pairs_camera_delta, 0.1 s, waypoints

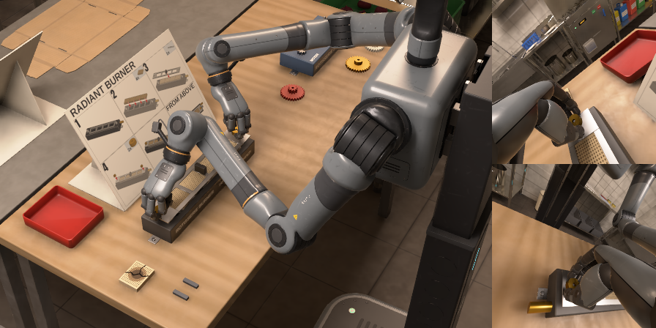R -23 -95 2101, -1 73 68, 51 59 -63, 17, tips 17 29 123, 25 62 124, 6 64 124, -13 40 63. L -211 106 1889, -1 72 69, 54 -58 61, 20, tips 17 -27 123, 25 -62 124, 6 -64 124, -13 -40 65. Camera 2277, 0 -73 -69

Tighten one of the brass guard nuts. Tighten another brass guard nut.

R: position x=+0 y=+0 z=-1 rotation rx=+0.0 ry=+9.4 rz=+8.8 grip=-14 thumb thumb_x=+2 thumb_y=+19 thumb_z=-6 index index_x=-1 index_y=-11 index_z=-3 middle middle_x=+0 middle_y=-9 middle_z=-3 ring ring_x=+0 ring_y=+0 ring_z=-2 | L: position x=+0 y=+0 z=-1 rotation rx=+0.0 ry=+9.3 rz=+8.8 grip=-15 thumb thumb_x=+1 thumb_y=-11 thumb_z=-2 index index_x=+0 index_y=+5 index_z=-1 middle middle_x=+0 middle_y=+5 middle_z=-1 ring ring_x=+0 ring_y=+0 ring_z=-3
